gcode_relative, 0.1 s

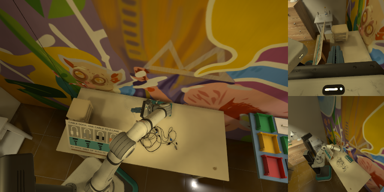R 529 131 1164, -41 78 -47, 88 47 0, 1. Base. Camera 173 -166 2194, 41 26 -87, 62 -78 6

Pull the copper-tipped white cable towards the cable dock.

G91 G1 X-0.4 Y-0.8 Z-6.7 A0.0 B0.0 C0.0 S0.0
